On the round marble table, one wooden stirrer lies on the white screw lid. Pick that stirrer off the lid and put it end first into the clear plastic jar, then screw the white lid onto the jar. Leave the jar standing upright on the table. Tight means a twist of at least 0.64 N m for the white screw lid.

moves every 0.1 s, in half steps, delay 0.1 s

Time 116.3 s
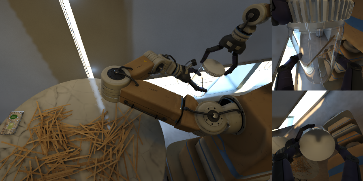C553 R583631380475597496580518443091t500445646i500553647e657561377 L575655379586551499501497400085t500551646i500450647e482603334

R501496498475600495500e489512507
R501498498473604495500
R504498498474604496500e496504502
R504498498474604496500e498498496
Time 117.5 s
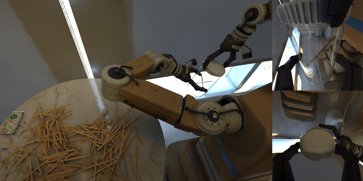C553 R583631381476597496405475480090t500446646i500552647e656564379 L576655379586551497499496400085t500552646i500450647e483603335

hold
R504498498499506502500 L501496498503490500500
hold
hold
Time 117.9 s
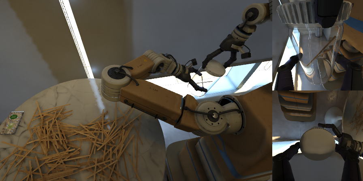C553 R583630380475597496405475481090t500446646i500552647e656564379 L576655379586550499500497400085t500552646i500450647e482603334

R501498498496518499500 L502498501502492501500
R501498498493530499500
R503498497494524500500
hold
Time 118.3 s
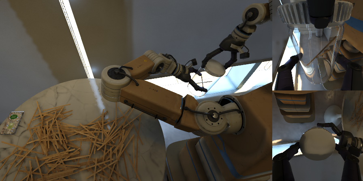C553 R583631381475597496404475491090t500446646i500552647e656565379 L576655379586551499500497400085t500552646i500450647e482603334

R501498498498508499500
R501496498
L501496498
R504498498497510500500
